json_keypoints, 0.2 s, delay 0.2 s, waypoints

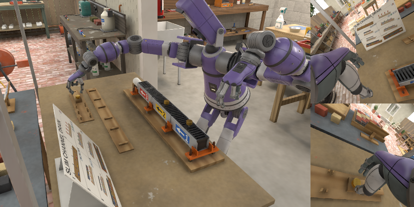R 571 -614 75, 0 0 -100, 77 -64 0, 36, tips 15 21 124, 24 72 126, 7 72 125, -10 41 66. L 479 322 318, 0 0 -100, -99 17 0, 71, tips 15 -4 125, 24 -90 125, 6 -90 126, -10 -40 66. Base. Camera 1227 687 728, -63 -62 -47, -70 72 0
{"right": {"points": [571.1, -614.5, 194.8, 549.8, -596.1, 74.9, 592.3, -631.9, 74.7], "thumb": [15.0, 21.5, 124.4], "index": [24.3, 71.8, 125.5], "middle": [6.6, 72.3, 125.3], "ring": [-9.6, 40.5, 66.1]}, "left": {"points": [479.0, 321.8, 437.6, 433.7, 329.7, 317.7, 523.8, 314.1, 317.5], "thumb": [15.3, -3.6, 124.7], "index": [24.2, -90.0, 125.4], "middle": [6.4, -90.0, 125.5], "ring": [-9.8, -40.2, 66.0]}, "base": [0.0, 0.0, 0.000]}

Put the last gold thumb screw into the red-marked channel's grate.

{"right": {"points": [570.9, -614.5, 166.8, 549.8, -596.1, 46.8, 592.4, -631.9, 46.8], "thumb": [15.1, 21.5, 124.4], "ring": [-9.6, 40.5, 66.2]}, "left": {"points": [478.6, 320.6, 437.8, 433.8, 329.2, 317.7, 524.1, 313.6, 317.8], "thumb": [15.4, -3.0, 124.7], "index": [24.2, -90.2, 125.3], "middle": [6.4, -90.1, 125.5], "ring": [-9.9, -40.2, 66.1]}, "base": [0.1, 0.7, 0.000]}
